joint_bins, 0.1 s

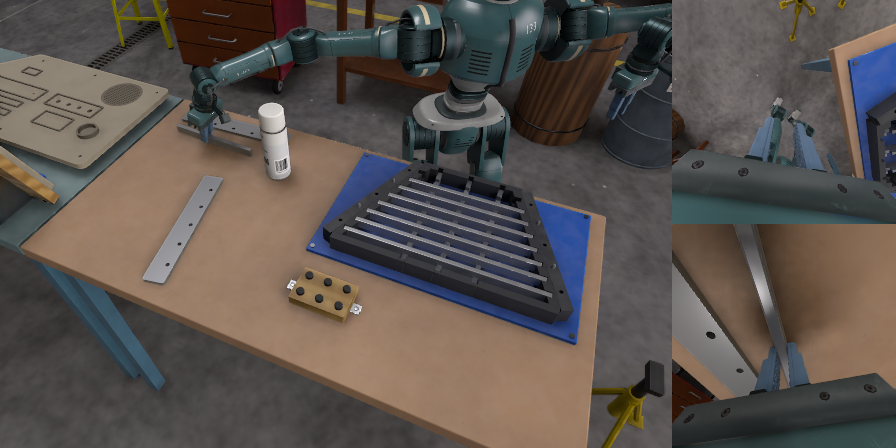R joints 107 118 -107 45 -104 77 -123, -22 -834 19, -13 -16 -98, 80 -60 -1, 11. L joints 123 65 -101 129 112 -96 86, 325 246 209, 0 0 -100, 38 -92 -1, 28. Torso joints 468. Base. Camera 1193 -654 936, -65 12 -75, 18 98 0

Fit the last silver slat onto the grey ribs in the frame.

124 128 133 130 128 130 128 0 128 128 128 128 128 128 128 65 128 128 128 128
